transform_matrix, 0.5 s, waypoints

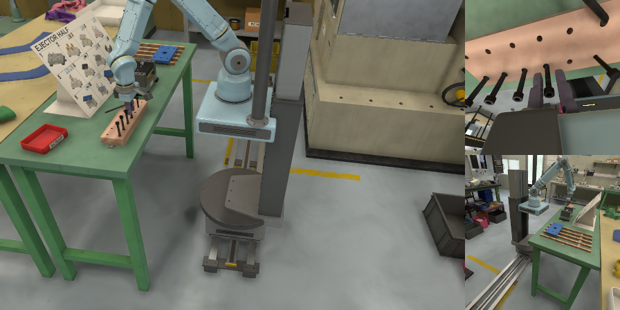R 422 267 886, 1 -1 -100, 1 -100 1, 19. Base. Camera -92 1323 1597, 8 -77 -63, -99 -14 4
matrix: 1.000 0.009 0.007 0.422 0.009 -1.000 -0.008 0.267 0.007 0.008 -1.000 0.886; gripper: 0.019
base: 0.000 0.000 0.000

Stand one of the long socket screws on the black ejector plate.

matrix: 1.000 0.009 0.006 0.422 0.009 -1.000 -0.004 0.264 0.006 0.004 -1.000 0.883
